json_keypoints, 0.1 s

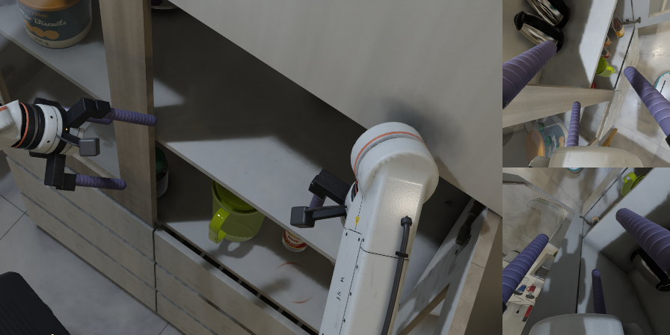R 470 -278 697, 0 0 -100, 0 100 0, 116. L 428 94 626, 61 -51 -61, -79 -46 -41, 116. Camera 2 -318 1778, 40 18 -90, 57 -81 9
{"right": {"points": [470.6, -277.9, 816.8, 470.5, -346.1, 696.9, 470.4, -210.1, 696.8]}, "left": {"points": [355.1, 154.6, 699.0, 374.8, 62.3, 598.4, 482.0, 125.0, 653.8]}}

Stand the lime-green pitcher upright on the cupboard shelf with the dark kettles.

{"right": {"points": [470.7, -278.4, 816.7, 470.6, -346.4, 696.7, 470.6, -210.4, 696.6]}, "left": {"points": [361.3, 125.4, 654.1, 388.6, 40.5, 548.8, 490.6, 106.3, 610.0]}}
